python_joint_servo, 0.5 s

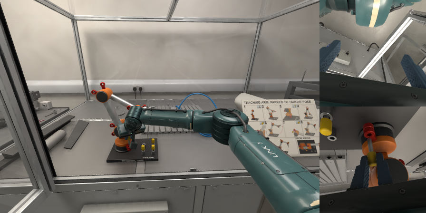R joints 96 26 -98 75 65 -59 54, 686 -132 117, 64 4 -76, -6 100 0, 15. L joints 17 141 49 112 -15 113 -133, 152 209 418, 1 11 -99, 11 99 11, 110. Torso joints 342. Base. Head -24 19. Camera 114 -38 463, 86 -39 -32, -41 -91 0
right.servo_j([1.667, 0.462, -1.702, 1.304, 1.130, -1.033, 0.942])
right.gripper.move(0.015)
left.servo_j([0.304, 2.463, 0.849, 1.957, -0.265, 1.980, -2.323])
left.gripper.move(0.110)
torso.move(0.342)
base.move(0.000, 0.000, 0.000)
head.move(-0.427, 0.329)

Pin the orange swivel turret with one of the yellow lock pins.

right.servo_j([1.651, 0.455, -1.708, 1.300, 1.103, -1.018, 0.958])
right.gripper.move(0.000)
head.move(-0.425, 0.330)
